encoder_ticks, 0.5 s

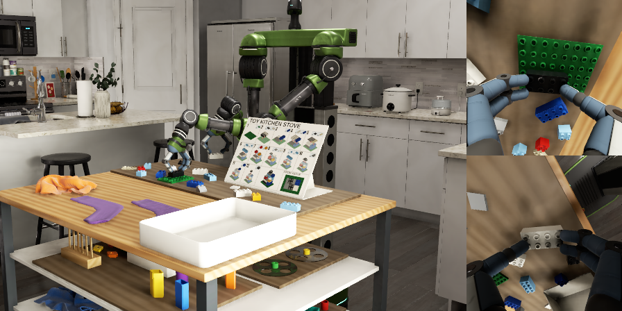R joints -20 -5 138 148 104 36, 408 -160 957, 0 0 -100, -85 53 0, 44, tips 0 -31 130, 12 30 131, -12 30 131. L joints -35 43 58 156 68 38, 672 -141 913, 2 -1 -100, 100 1 2, 44, tips 0 31 130, 12 -30 131, -12 -30 131. Torso joints 610. Base. Camera 2240 1680 1410, -72 -68 -18, -69 73 0
1816,1997,3614,3736,3227,2463,44,0,-31,130,12,30,131,-12,30,131,1651,2543,2708,3823,2820,2483,44,0,31,130,12,-30,131,-12,-30,131,610,0,0,2048

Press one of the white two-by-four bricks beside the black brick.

1818,2000,3610,3738,3227,2462,29,0,-22,126,12,23,128,-12,23,128,1652,2533,2688,3819,2794,2495,29,0,22,126,12,-21,128,-12,-21,128,609,0,0,2048
